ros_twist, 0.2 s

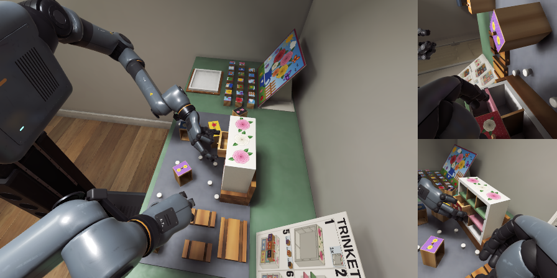R 454 -179 240, -20 37 -91, 87 49 0, 19, tips 17 29 123, 25 65 125, 6 65 125, -13 40 67. L 559 92 145, 87 -10 -48, 12 99 -1, 96, tips 16 12 122, 29 -105 124, 6 -106 125, -13 -40 66. Base. Camera 547 -357 719, -1 64 -77, 100 4 2

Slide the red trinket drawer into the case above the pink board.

right_twist: {linear: {x: 0.000, y: 0.000, z: 0.000}, angular: {x: 0.00, y: 0.00, z: 0.00}}
right_gripper: {position: 0.019}
right_thumb: {thumb_x: 0.000, thumb_y: 0.000, thumb_z: 0.000}
right_index: {index_x: 0.000, index_y: 0.000, index_z: 0.000}
right_middle: {middle_x: 0.000, middle_y: 0.000, middle_z: 0.000}
right_ring: {ring_x: 0.000, ring_y: 0.000, ring_z: 0.000}
left_twist: {linear: {x: -0.024, y: -0.090, z: -0.004}, angular: {x: 0.00, y: 0.00, z: 0.00}}
left_gripper: {position: 0.096}
left_thumb: {thumb_x: 0.000, thumb_y: 0.000, thumb_z: 0.000}
left_index: {index_x: 0.000, index_y: 0.000, index_z: 0.000}
left_middle: {middle_x: 0.000, middle_y: 0.000, middle_z: 0.000}
left_ring: {ring_x: 0.000, ring_y: 0.000, ring_z: 0.000}
cmd_vel: {linear: {x: 0.000, y: 0.000}, angular: {z: 0.00}}
